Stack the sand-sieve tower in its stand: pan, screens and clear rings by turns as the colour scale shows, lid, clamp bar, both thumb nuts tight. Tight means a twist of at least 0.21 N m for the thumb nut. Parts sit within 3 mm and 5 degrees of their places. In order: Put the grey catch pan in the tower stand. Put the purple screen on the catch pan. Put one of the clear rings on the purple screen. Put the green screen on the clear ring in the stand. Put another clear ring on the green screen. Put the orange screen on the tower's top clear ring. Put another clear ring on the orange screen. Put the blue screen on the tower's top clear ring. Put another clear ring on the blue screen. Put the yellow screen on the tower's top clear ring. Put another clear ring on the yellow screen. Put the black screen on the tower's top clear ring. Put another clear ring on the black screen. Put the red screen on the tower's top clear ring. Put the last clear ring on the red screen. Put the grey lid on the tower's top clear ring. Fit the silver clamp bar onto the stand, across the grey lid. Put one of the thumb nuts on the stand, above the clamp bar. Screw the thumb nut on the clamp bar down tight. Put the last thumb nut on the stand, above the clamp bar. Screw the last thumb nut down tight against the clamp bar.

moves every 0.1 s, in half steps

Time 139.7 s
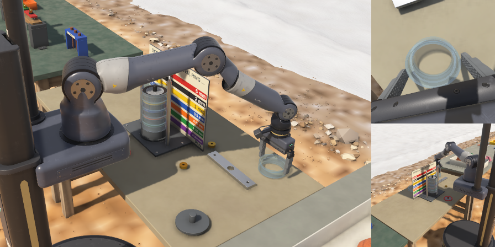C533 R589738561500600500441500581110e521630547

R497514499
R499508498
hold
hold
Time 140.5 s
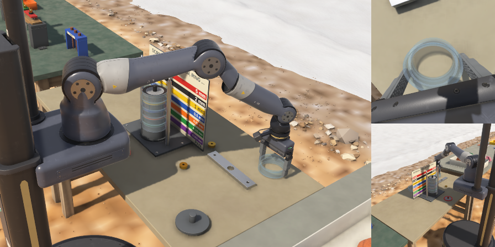C533 R589740561500600500441500581102e522632547

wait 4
R499496498
hold
hold
hold
R490472499
R477446500
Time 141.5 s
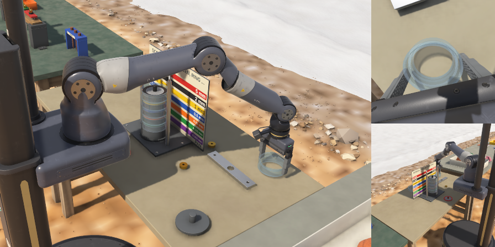C533 R588736561500600500441500581102e521630547

R448436503
R420440506
R405446508
R400452508
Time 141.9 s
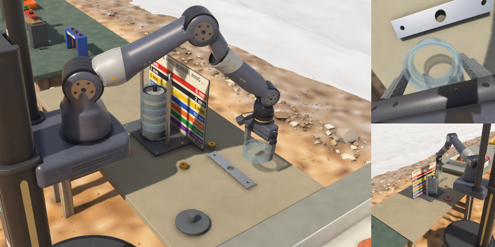C533 R571724562501600500441500581102e514607548

R398456505
R395456504
R396458506
R395458507
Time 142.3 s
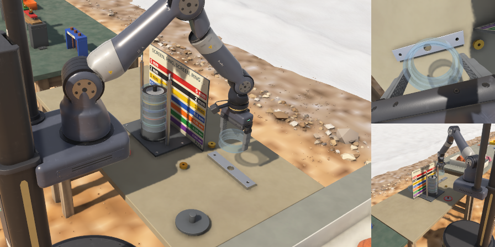C533 R548715563501600500441500581102e502589549

R395458507
R396458506
R396458508501502502500
R396460508
